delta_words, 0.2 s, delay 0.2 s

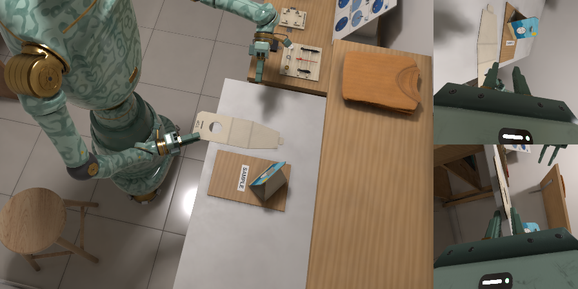R -53 1250 571, 95 0 31, 0 -100 -1, 20. L 169 1066 717, -10 56 -82, -19 -82 -54, 30. Base. Camera 2029, 2 92 40, 100 -2 0

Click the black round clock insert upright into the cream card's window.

R right 1 down 1 cw 1 close 7 L right 0
